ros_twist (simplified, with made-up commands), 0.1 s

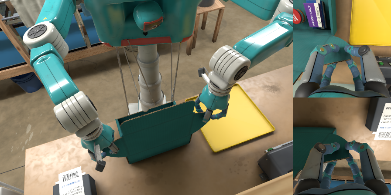R 603 -124 191, -2 7 -100, -46 -88 -5, 20, tips 0 -16 123, 17 0 123, 0 17 123, -17 0 123. L 502 190 193, 2 -7 -100, -89 46 -5, 20, tips 0 16 123, 17 0 123, 0 -17 123, -17 0 123. Base. Camera 838 28 753, -59 -4 -80, 2 100 -7

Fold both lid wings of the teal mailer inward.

right_twist: {linear: {x: 0.000, y: 0.000, z: 0.000}, angular: {x: 0.00, y: 0.00, z: 0.00}}
right_gripper: {position: 0.011}
right_thumb: {thumb_x: 0.000, thumb_y: 0.013, thumb_z: -0.001}
right_index: {index_x: -0.015, index_y: 0.000, index_z: 0.000}
right_middle: {middle_x: 0.000, middle_y: -0.015, middle_z: 0.000}
right_ring: {ring_x: 0.015, ring_y: 0.000, ring_z: 0.000}
left_twist: {linear: {x: 0.000, y: 0.000, z: 0.000}, angular: {x: 0.00, y: 0.00, z: 0.00}}
left_gripper: {position: 0.011}
left_thumb: {thumb_x: 0.000, thumb_y: -0.013, thumb_z: -0.001}
left_index: {index_x: -0.015, index_y: 0.000, index_z: 0.000}
left_middle: {middle_x: 0.000, middle_y: 0.013, middle_z: 0.000}
left_ring: {ring_x: 0.012, ring_y: 0.000, ring_z: 0.000}
cmd_vel: {linear: {x: 0.000, y: 0.000}, angular: {z: 0.00}}
